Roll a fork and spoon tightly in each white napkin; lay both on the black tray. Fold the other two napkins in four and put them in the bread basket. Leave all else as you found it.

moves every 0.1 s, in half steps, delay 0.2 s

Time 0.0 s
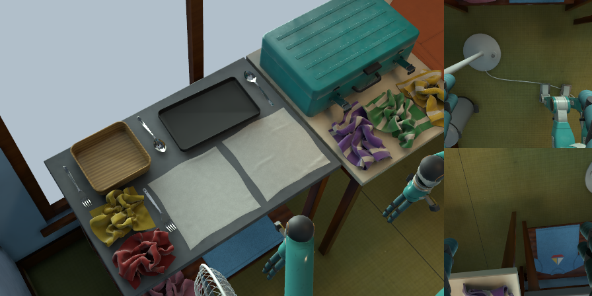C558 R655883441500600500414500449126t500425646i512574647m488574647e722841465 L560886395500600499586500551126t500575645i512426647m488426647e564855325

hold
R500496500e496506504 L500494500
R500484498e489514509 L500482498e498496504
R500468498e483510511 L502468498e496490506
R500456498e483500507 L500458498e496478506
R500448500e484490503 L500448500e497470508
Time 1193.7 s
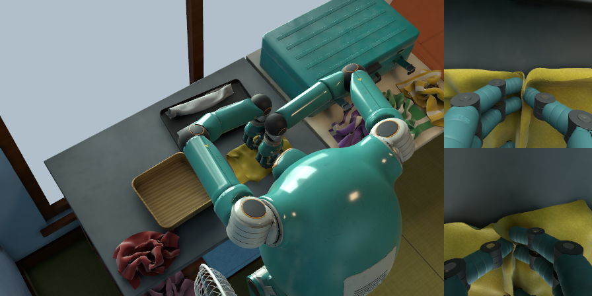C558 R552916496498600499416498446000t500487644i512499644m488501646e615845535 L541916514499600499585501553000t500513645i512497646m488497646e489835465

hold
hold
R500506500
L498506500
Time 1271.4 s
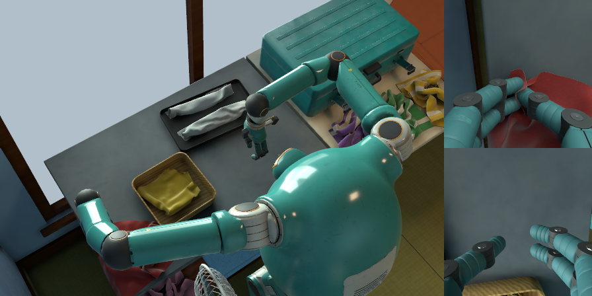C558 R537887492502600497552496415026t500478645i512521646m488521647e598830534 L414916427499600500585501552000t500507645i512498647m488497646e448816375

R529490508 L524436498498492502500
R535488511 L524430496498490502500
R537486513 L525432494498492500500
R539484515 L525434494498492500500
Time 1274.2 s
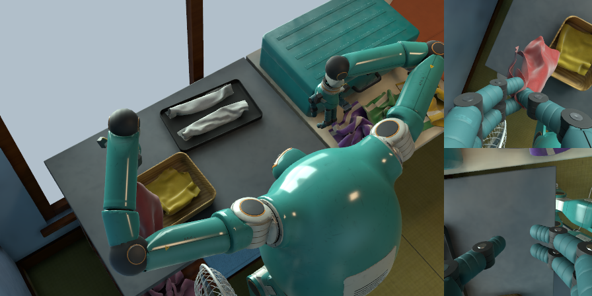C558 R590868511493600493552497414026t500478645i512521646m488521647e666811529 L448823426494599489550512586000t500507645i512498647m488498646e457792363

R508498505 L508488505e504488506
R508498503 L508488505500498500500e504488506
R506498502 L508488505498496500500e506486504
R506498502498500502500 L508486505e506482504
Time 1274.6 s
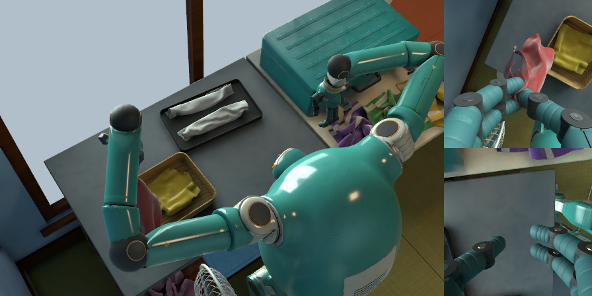C558 R591868512493600493552497414026t500478645i512521646m488521647e668810528 L449820428494599489549513586000t500507645i512498647m488498646e458789364

R508498505 L508484505500496500500e508480507
R514498505 L512478507500496500500e508476507
R514498505 L513476507500496500500e507476509
L508484505
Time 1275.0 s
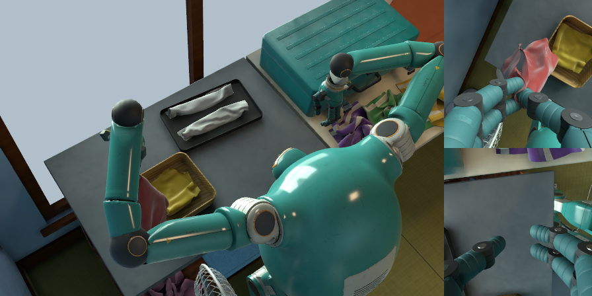C558 R593867512493599492552497414026t500478645i512521646m488521647e671808526 L451817429494599488546513588000t500507645i512498647m488498646e459786365

L502496502500498500500
hold
R500500500
hold
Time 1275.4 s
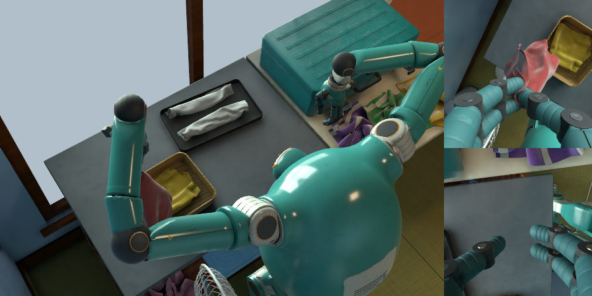C558 R594867513493599492552497414026t500478645i512521646m488521647e673807525 L452814429494599488545514588000t500507645i512498647m488498646e459783366

hold
hold
hold
hold
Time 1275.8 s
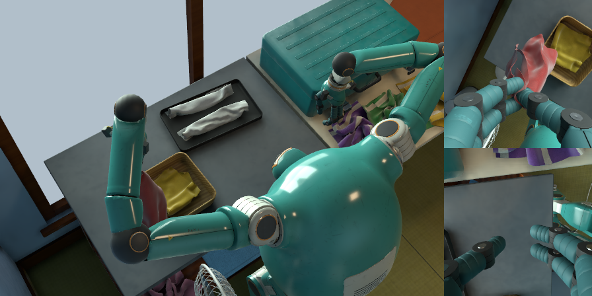C558 R594867513493599492552497414026t500478645i512521646m488521647e673807524 L452814429494599488545514588000t500507645i512498647m488498646e459783366

hold
hold
hold
hold
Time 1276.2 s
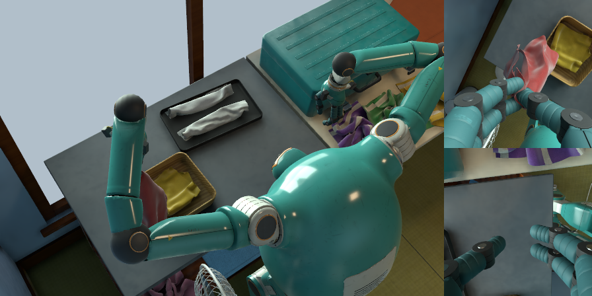C558 R594867513493599492552497414026t500478645i512521646m488521647e673807524 L452814429494599488545514588000t500507645i512498647m488498646e459783366

hold
hold
hold
hold
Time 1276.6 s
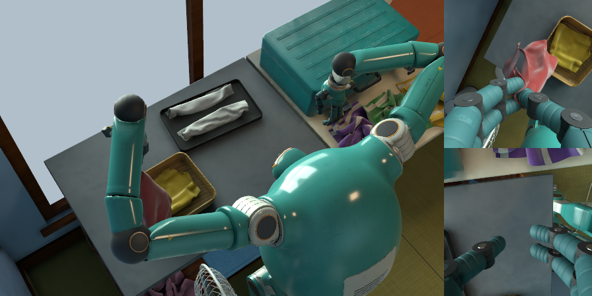C558 R594867513493599492552497414026t500478645i512521646m488521647e673807524 L452814429494599488545513588000t500507645i512498647m488498646e459783366

hold
hold
hold
hold
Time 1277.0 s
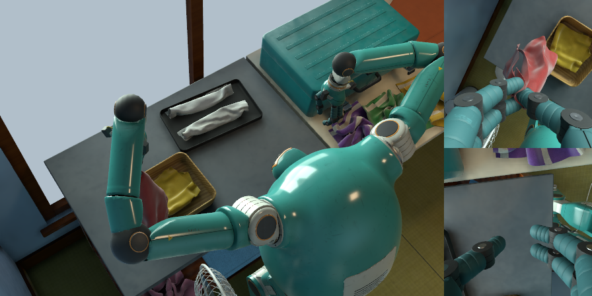C558 R594867513493599492552497414026t500478645i512521646m488521647e673807524 L452814429494599488545513588000t500507645i512498647m488498646e459783366

hold
hold
hold
hold
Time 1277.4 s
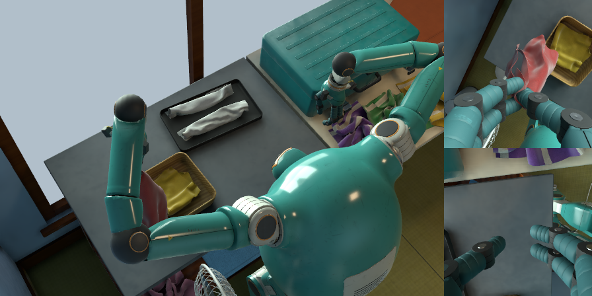C558 R594867513493599492552497414026t500478645i512521646m488521647e673807524 L452814429494599488545513588000t500507645i512498647m488498646e459783366

hold
hold
hold
hold
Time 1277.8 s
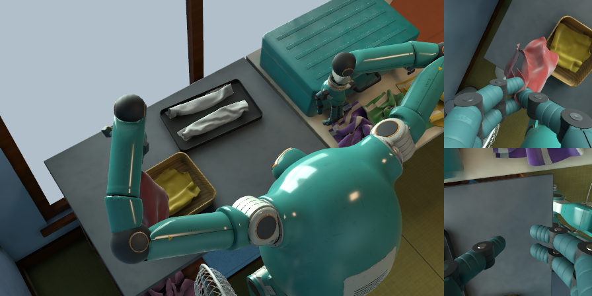C558 R594867513493599492552497414026t500478645i512521646m488521647e673807524 L452814429494599488545514588000t500507645i512498647m488498646e459783366

hold
hold
hold
hold
hold
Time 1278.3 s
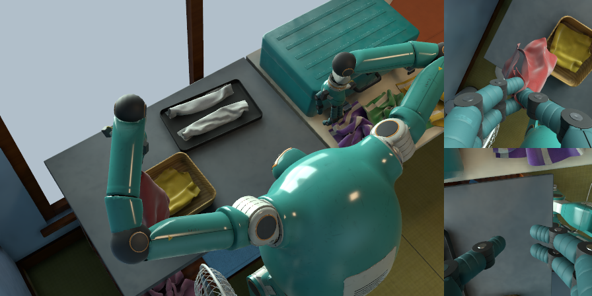C558 R594867513493599492552497414026t500478645i512521646m488521647e673807524 L452814429494599488545514588000t500507645i512498647m488498646e459783366

hold
hold
hold
hold
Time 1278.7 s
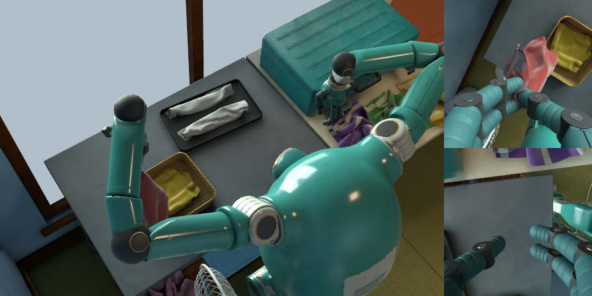C558 R594867513493599492552497414026t500478645i512521646m488521647e673807524 L452814429494599488545514588000t500507645i512498647m488498646e459783366

hold
hold
R504500502 L508484505e508482507
R510498503500500502500 L517466509500496500500e513466511
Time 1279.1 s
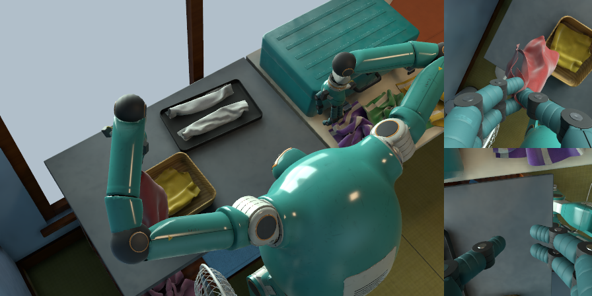C558 R594867513493599492552497414026t500478645i512521646m488521647e673807524 L452814429494599488545514588000t500507645i512498647m488498646e459783366

R516496505 L529458516500494502500
R516496505500500502500 L536462523498494500500
R514498505498500502500 L542474529498494500500
R514498505498500502500 L546484534500494500500e504476532
